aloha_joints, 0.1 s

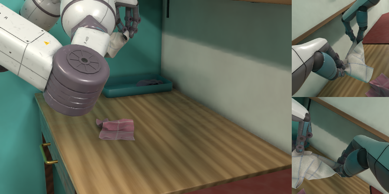R joints 64 30 -55 126 27 -83 57, 620 63 375, 25 22 -94, 91 28 31, 0, tips 21 48 154, 30 61 154, 11 61 155. L joints 28 37 -2 132 54 -81 6, 577 211 366, 25 -20 -95, -82 48 -31, 0, tips 20 -46 154, 30 -61 155, 6 -60 154. Torso joints 553. Base. Camera 288 -1158 543, 30 91 -30, 95 -31 1
[0.497, 0.651, -0.030, 2.308, 0.937, -1.416, 0.112, 0.00, 0.020, -0.046, 0.154, 0.030, -0.061, 0.155, 0.006, -0.060, 0.154, 1.120, 0.519, -0.968, 2.200, 0.465, -1.448, 0.996, 0.00, 0.021, 0.048, 0.154, 0.030, 0.061, 0.154, 0.011, 0.061, 0.155, 0.553, 0.000, 0.000, 0.000]

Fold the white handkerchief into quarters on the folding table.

[0.498, 0.655, -0.027, 2.307, 0.943, -1.418, 0.108, 0.00, 0.023, -0.060, 0.147, 0.029, -0.060, 0.152, 0.006, -0.066, 0.153, 1.119, 0.520, -0.966, 2.200, 0.469, -1.445, 0.995, 0.00, 0.026, 0.086, 0.136, 0.028, 0.036, 0.142, 0.007, 0.048, 0.147, 0.553, 0.000, 0.000, 0.000]
